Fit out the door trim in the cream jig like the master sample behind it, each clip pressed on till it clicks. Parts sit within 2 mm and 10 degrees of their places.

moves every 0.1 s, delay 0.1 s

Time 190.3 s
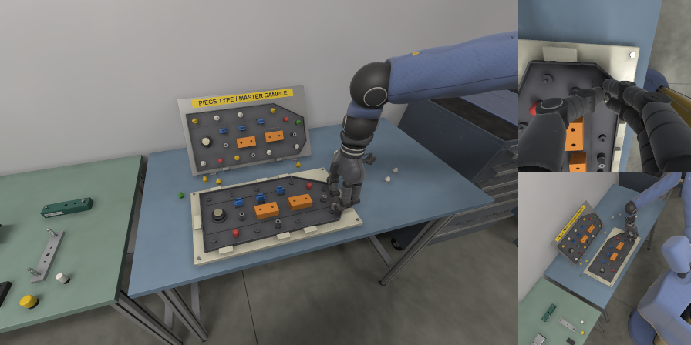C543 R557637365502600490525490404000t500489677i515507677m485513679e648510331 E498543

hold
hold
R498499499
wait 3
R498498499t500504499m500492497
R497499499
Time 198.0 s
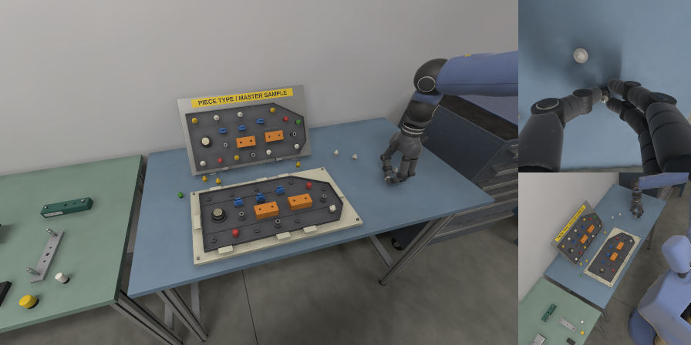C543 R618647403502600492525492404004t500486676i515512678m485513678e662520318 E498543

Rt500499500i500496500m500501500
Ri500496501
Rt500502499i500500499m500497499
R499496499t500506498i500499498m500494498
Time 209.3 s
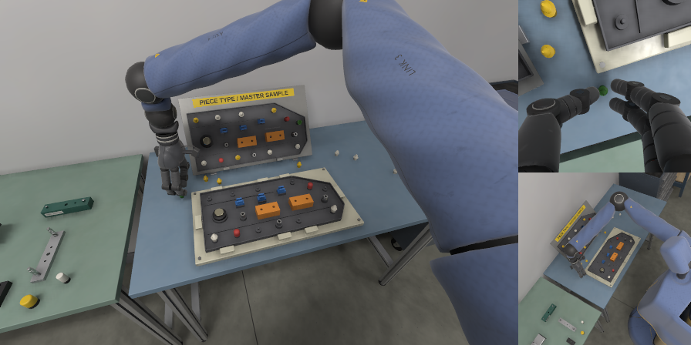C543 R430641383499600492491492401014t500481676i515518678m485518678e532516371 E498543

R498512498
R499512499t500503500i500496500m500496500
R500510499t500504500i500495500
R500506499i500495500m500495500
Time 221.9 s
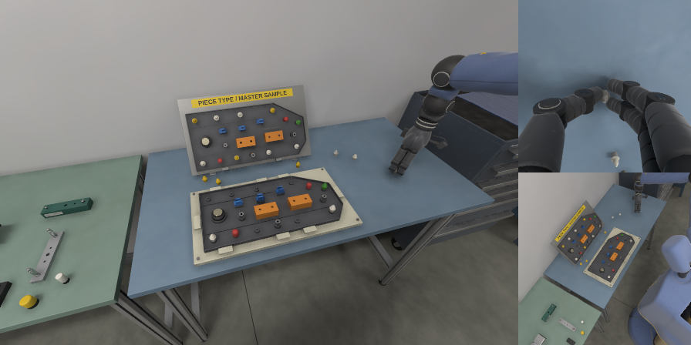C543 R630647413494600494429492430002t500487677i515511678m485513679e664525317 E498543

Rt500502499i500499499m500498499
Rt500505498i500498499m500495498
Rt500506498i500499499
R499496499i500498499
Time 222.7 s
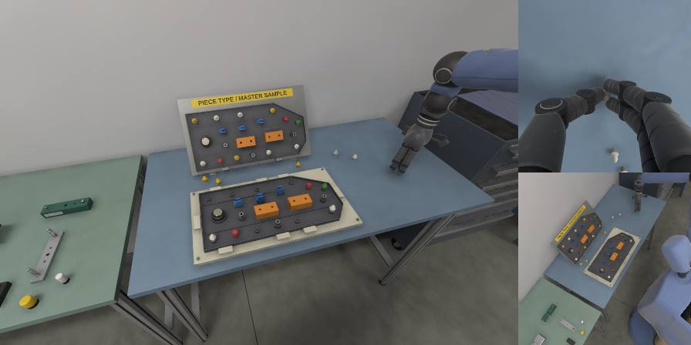C543 R630643413494600495429492430000t500489676i515507677m485513678e664523316 E498543

R499485499
R499491499
hold
hold
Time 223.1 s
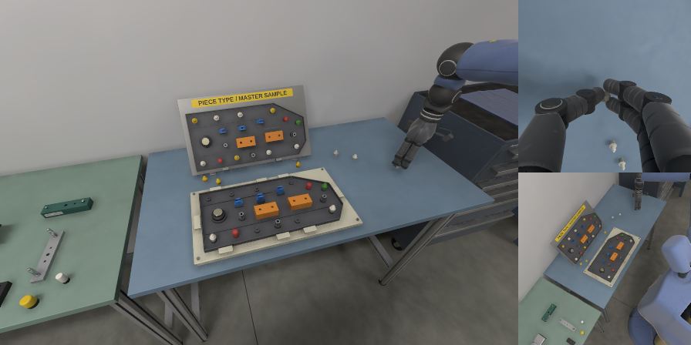C543 R630639413494600495429492430000t500489676i515507677m485513678e665522316 E498543

R497491499e497497503
R495485498e497493501
R485481496
R475484493
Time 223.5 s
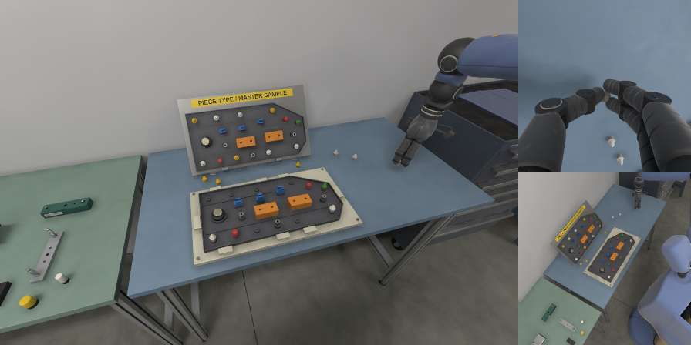C543 R628635413494600495429492430000t500489676i515507677m485513678e664519315 E498543

R463489492499500500500
R454495490e492497510
R447498489e490497512
R443498488e490499513
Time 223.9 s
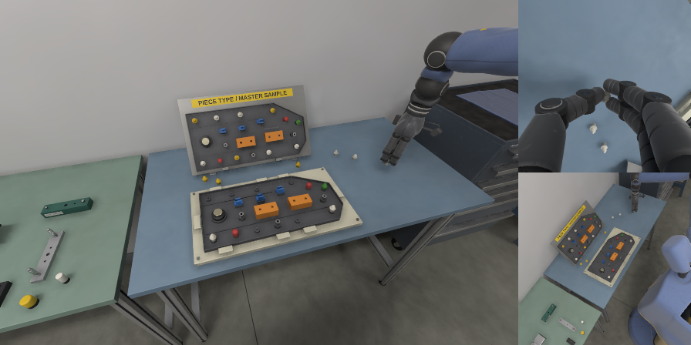C543 R613633410495600494429492430000t500489676i515507677m485513678e662518317 E498543

R442498487e488499515
R442498487e486498517
R442498487e484497518
R443499487e484499518
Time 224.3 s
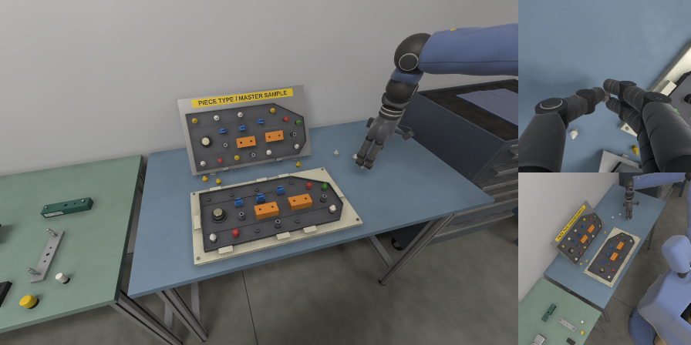C543 R587632404495600494429492430000t500489676i515507677m485513678e655515325 E498543

R442498487e482499520
R442498487e480499521
R442498488e478499522
R443499488e477499522
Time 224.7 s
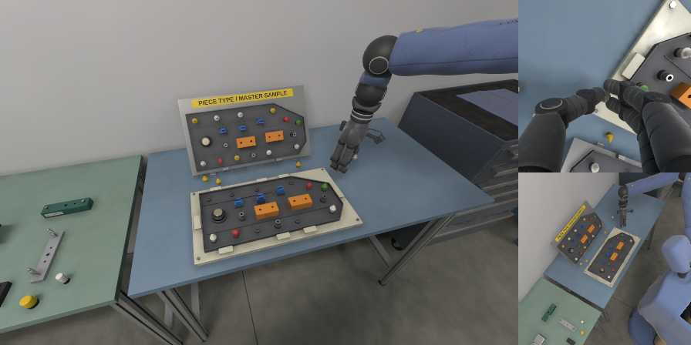C543 R566632400495600494429492430000t500489676i515507677m485513678e649514332 E498543

R443498488e474499523
R443498487499500501500e473499523
R443499487e471500523
R443498487e470500523
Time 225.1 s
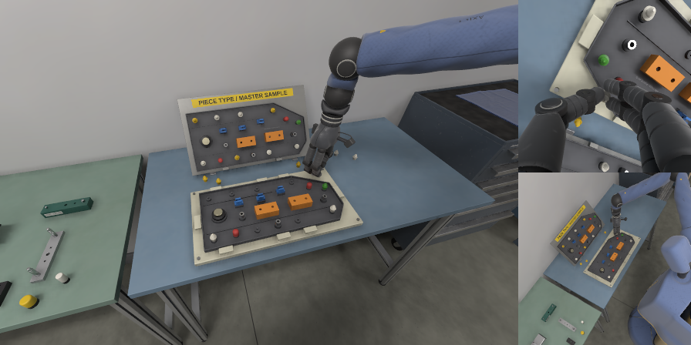C543 R540632394494600494429492430000t500489676i515507677m485513678e633512345 E498543

R443498487500500501500e467500523
R444498488e465500522
R442499488e462501523
R442499488e460502522
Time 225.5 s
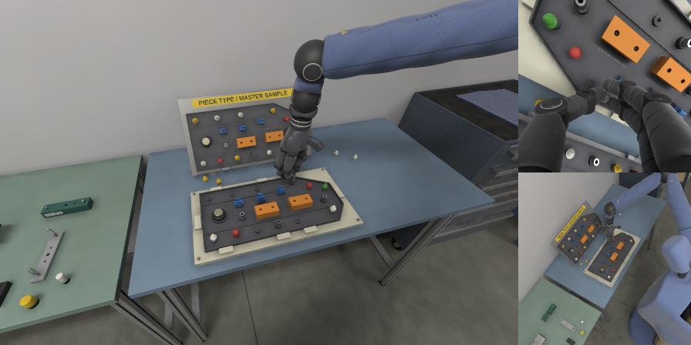C543 R516632389494600494429491430000t500489676i515507677m485513678e617511355 E498543

R442498488e459502521
R444499487e459503519
R445498487e459504518
R448499488e458504516
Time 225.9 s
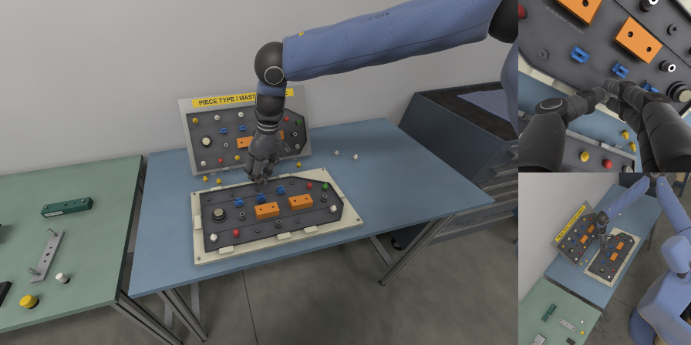C543 R493632385494600494429491430000t500489676i515507677m485513678e599511363 E498543

R454499490e464504513
R462499491e472502509
R472501493
R479504495
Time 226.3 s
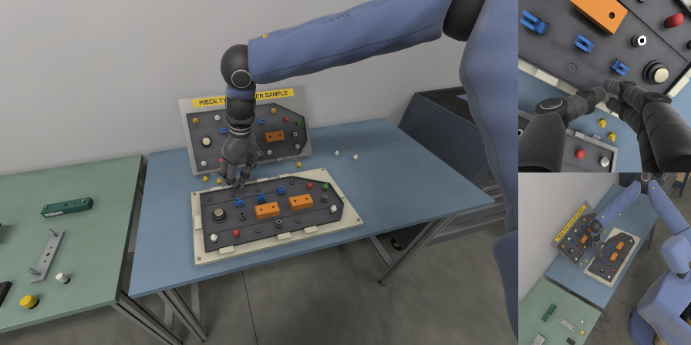C543 R477632381494600494429491430000t500489676i515507677m485513678e585511367 E498543

R489508497500500501500
R496510498
R499508499
R499504499
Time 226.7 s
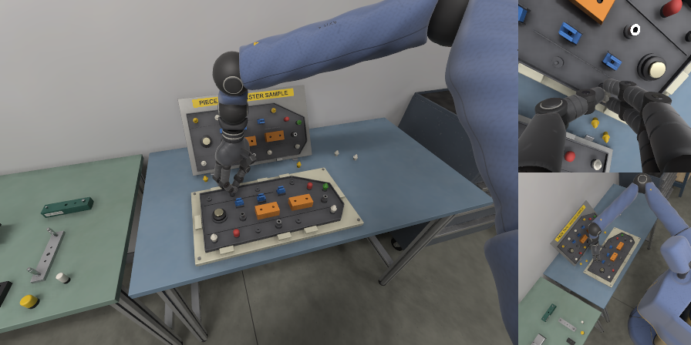C543 R474636381493600494429490430000t500489676i515507677m485513678e583514369 E498543

R499501499
hold
hold
Rt500503499m500493497
hold
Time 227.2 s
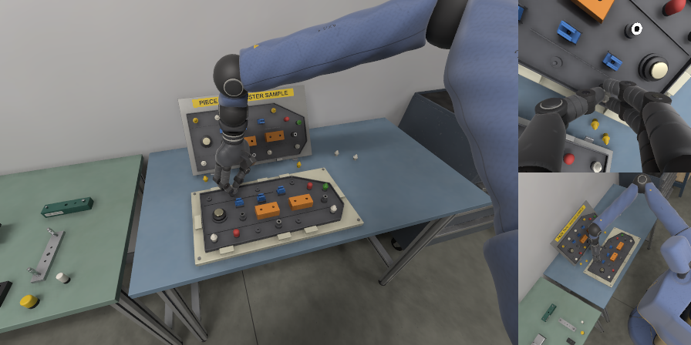C543 R474637381493600494429490430000t500489676i515507677m485513678e583515369 E498543

hold
R499501499501500499500
R500502498501500498500
R500502498501500498500
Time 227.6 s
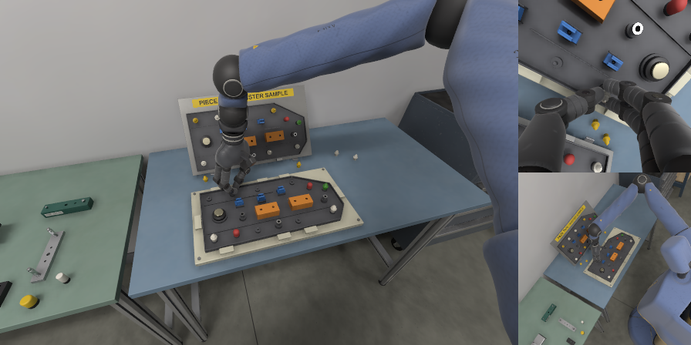C543 R474637381493600494429491430000t500488677i515507677m485512678e583515369 E498543

R499501498
R499502499
R499503499
R499503499
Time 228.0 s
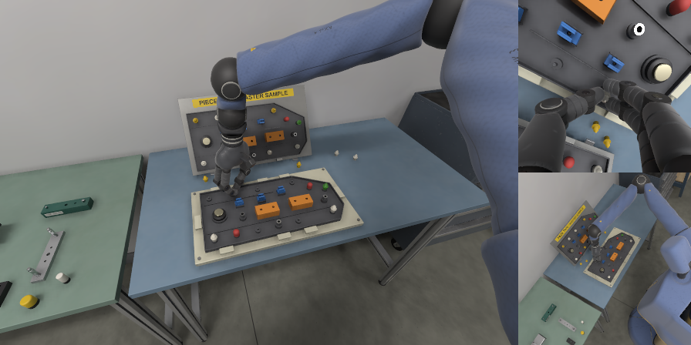C543 R475639381494600495429493430000t500488677i515507677m485512678e581515370 E498543

R499503499
hold
hold
hold
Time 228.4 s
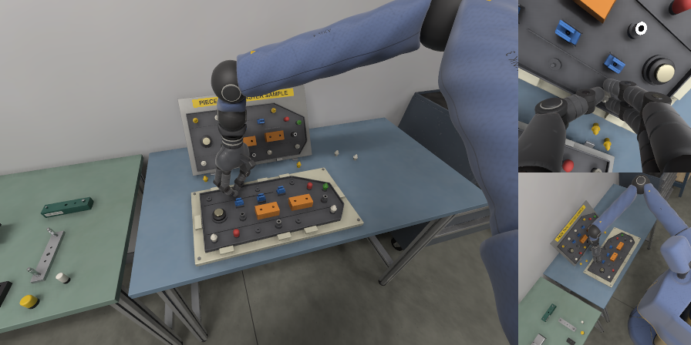C543 R475640381494600495429492430000t500488677i515507677m485512678e581516370 E498543

R499502499
R499506499
R499508499
R500509499
R500511499
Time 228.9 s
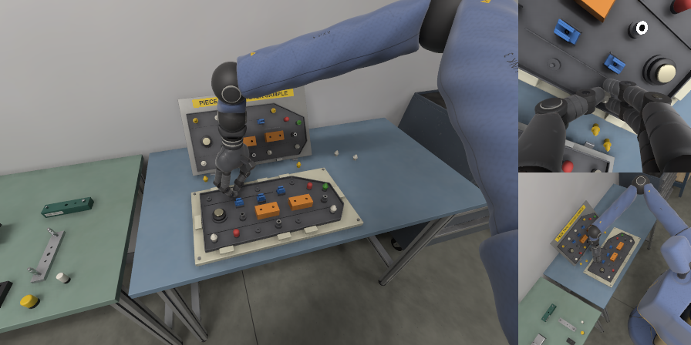C543 R474641381494600495429492430000t500489676i515507677m485512678e581517370 E498543

R499512499t500504499m500495499
hold
hold
hold
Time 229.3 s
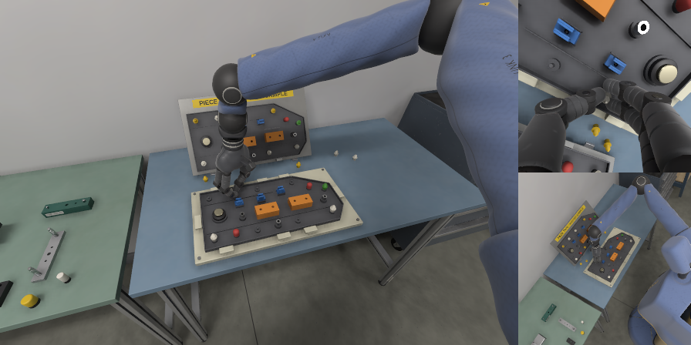C543 R474641381494600496429492430000t500490675i515507677m485513677e581518371 E498543

hold
R499506499t500501500m500497500
R499501498t500499500m500499500e498498500
R499500498t500498500i500502500m500501500
R499499498t500497500i500503500m500503500
R499496498t500496500i500505500m500504500
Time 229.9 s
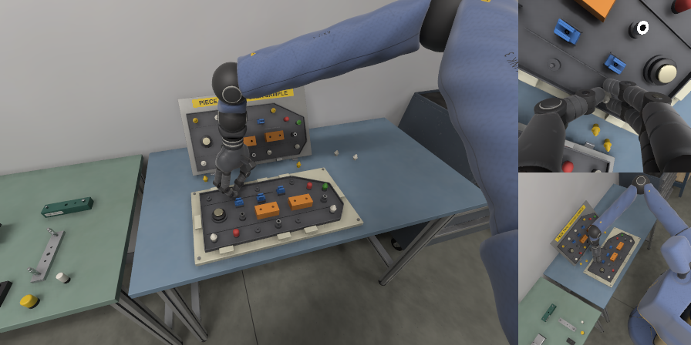C543 R474641381494600495429492430000t500489675i515507677m485513677e581516370 E498543

R499492499t500491501i500509501m500508501
R499488499t500491501i500509501
R499485499t500496501i500505501m500501501
R498482499500502500500m500498500
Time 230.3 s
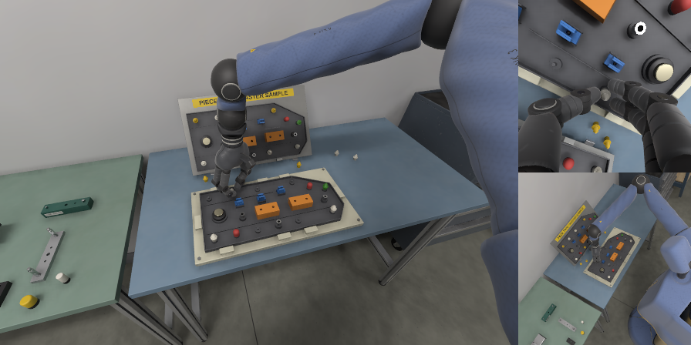C543 R475638381494600495429493430016t500480676i515517677m485521678e581514369 E498543

R495480502500504500500i500501500m500497500
R488485507500506500500
R481493513500507500500i500501500
R471499520500508500500e471504506
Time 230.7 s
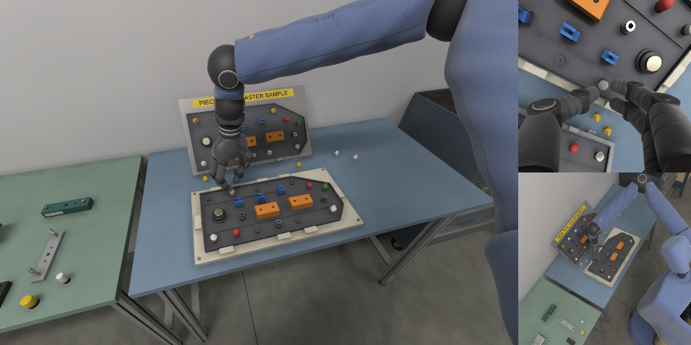C543 R472632382494600495426492434015t500481676i515518678m485518678e580512369 E498543

R464499526500508500500e463503506
R460499528500508500500
R461500528500508500500
R465505525501508500500
